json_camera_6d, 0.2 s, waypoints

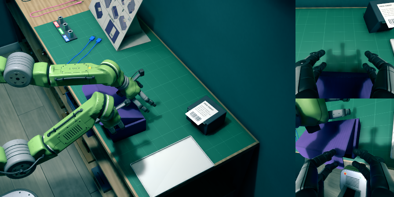R -133 81 1426, 6 23 97, 52 82 -22, 40, tips 18 -28 147, 18 28 147, -18 27 147, -18 -25 147. L -18 -4 1567, 51 36 78, 46 66 -60, 100, tips 18 58 147, 18 -58 147, -18 -58 147, -18 58 147. Base. Camera 2033, 0 -68 -73
{"right": {"position": [-0.133, 0.081, 1.426], "rotation": [0.850, -0.523, 0.070, 0.524, 0.822, -0.223], "gripper": 0.040, "thumb": [0.018, -0.028, 0.147], "index": [0.018, 0.028, 0.147], "middle": [-0.018, 0.027, 0.147], "ring": [-0.018, -0.025, 0.147]}, "left": {"position": [-0.018, -0.004, 1.567], "rotation": [0.728, -0.664, -0.171, 0.457, 0.656, -0.600], "gripper": 0.100, "thumb": [0.018, 0.058, 0.147], "index": [0.018, -0.058, 0.147], "middle": [-0.018, -0.058, 0.147], "ring": [-0.018, 0.058, 0.147]}, "base": [0.000, 0.000, 0.000]}

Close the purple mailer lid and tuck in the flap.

{"right": {"position": [-0.132, 0.084, 1.426], "rotation": [0.859, -0.508, 0.067, 0.509, 0.829, -0.234], "gripper": 0.039, "thumb": [0.018, -0.027, 0.146], "index": [0.018, 0.029, 0.147], "middle": [-0.018, 0.028, 0.147], "ring": [-0.018, -0.024, 0.146]}, "left": {"position": [-0.025, 0.009, 1.569], "rotation": [0.728, -0.659, -0.188, 0.441, 0.661, -0.606], "gripper": 0.100, "thumb": [0.018, 0.058, 0.147], "index": [0.018, -0.058, 0.147], "middle": [-0.018, -0.058, 0.147], "ring": [-0.018, 0.058, 0.147]}, "base": [0.000, 0.000, 0.000]}
